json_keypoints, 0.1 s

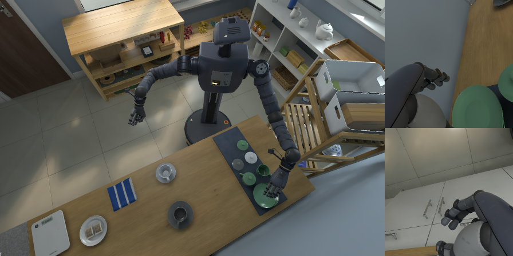R 381 -560 152, 86 -40 -33, -29 14 -95, 24, tips 15 27 125, 23 66 125, 6 67 125, -10 40 66, -21 39 59. L 725 295 134, 30 -3 -95, -80 54 -27, 96, tips 15 9 124, 21 -102 125, 4 -102 125, -12 -102 122, -28 -101 104. Base. Camera 927 -140 1201, -45 -2 -89, -6 100 1
{"right": {"points": [278.6, -511.5, 190.9, 387.8, -562.9, 172.7, 374.7, -556.8, 130.8], "thumb": [14.7, 27.0, 124.9], "index": [23.2, 65.9, 125.3], "middle": [6.4, 66.8, 124.8], "ring": [-9.8, 40.0, 66.0], "little": [-21.4, 38.9, 59.4]}, "left": {"points": [689.6, 299.1, 248.3, 679.4, 327.0, 118.4, 771.6, 263.9, 149.3], "thumb": [15.3, 8.8, 124.1], "index": [21.3, -102.1, 125.4], "middle": [3.9, -102.3, 125.3], "ring": [-12.4, -102.4, 121.5], "little": [-27.8, -101.4, 103.9]}, "base": [0.0, 0.0, 0.000]}

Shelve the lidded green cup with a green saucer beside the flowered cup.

{"right": {"points": [278.7, -511.4, 191.0, 387.9, -562.8, 172.9, 374.8, -556.6, 130.8], "index": [23.3, 65.6, 125.0], "middle": [6.4, 66.7, 124.8], "ring": [-9.9, 40.0, 65.7], "little": [-20.8, 39.1, 59.0]}, "left": {"points": [666.8, 249.1, 248.1, 658.7, 289.9, 121.5, 741.5, 212.2, 144.1], "thumb": [15.3, 8.8, 123.9], "index": [21.3, -101.5, 125.4], "middle": [4.0, -102.7, 125.2], "ring": [-12.4, -102.6, 121.5], "little": [-27.7, -101.8, 104.1]}, "base": [0.1, 0.0, 0.000]}
